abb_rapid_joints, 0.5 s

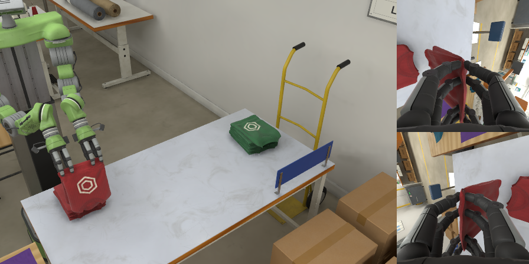R joints -16 27 43 58 136 105 -20, 742 -61 320, 67 -1 -74, -74 1 -67, 2, tips 19 -8 148, 18 10 146, -18 9 146, -18 -10 148. L joints -15 24 51 49 139 101 -19, 746 63 318, 66 0 -75, 75 0 66, 1, tips 18 7 147, 18 -10 146, -18 -9 146, -18 10 148. Torso joints 739. Base. Camera 2010 -321 1322, -67 48 -57, 59 81 -1
T_ROB_R: MoveAbsJ [-15.9,26.5,43.5,57.6,135.7,104.9,-20.1], vmax, fine, tool0;
T_ROB_R: g_MoveTo 1.6;
T_ROB_R: Set_thumb [19.1,-7.9,147.6];
T_ROB_R: Set_index [18.4,9.7,145.8];
T_ROB_R: Set_middle [-18.4,9.0,145.8];
T_ROB_R: Set_ring [-18.4,-9.7,147.6];
T_ROB_L: MoveAbsJ [-15.2,24.2,51.4,49.0,138.6,100.9,-18.8], vmax, fine, tool0;
T_ROB_L: g_MoveTo 1.1;
T_ROB_L: Set_thumb [18.4,7.0,147.0];
T_ROB_L: Set_index [18.4,-10.1,146.3];
T_ROB_L: Set_middle [-18.4,-8.6,145.8];
T_ROB_L: Set_ring [-18.4,9.9,148.1];
Set_torso [739.4];
Set_base [0.0,0.0,0.0];

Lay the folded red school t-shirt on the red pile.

T_ROB_R: MoveAbsJ [-15.7,23.8,40.0,59.5,139.6,98.4,-17.0], vmax, fine, tool0;
T_ROB_R: g_MoveTo 0.0;
T_ROB_R: Set_thumb [18.7,26.5,124.7];
T_ROB_R: Set_index [18.4,-33.3,114.8];
T_ROB_R: Set_middle [-18.4,-33.9,114.9];
T_ROB_R: Set_ring [-18.4,34.3,113.7];
T_ROB_L: MoveAbsJ [-15.5,20.0,48.8,52.0,140.3,95.5,-15.0], vmax, fine, tool0;
T_ROB_L: g_MoveTo 0.0;
T_ROB_L: Set_thumb [18.5,-26.0,124.6];
T_ROB_L: Set_index [18.4,34.5,113.5];
T_ROB_L: Set_middle [-18.4,34.9,113.3];
T_ROB_L: Set_ring [-18.4,-36.1,112.4];
Set_base [0.0,0.3,0.0];
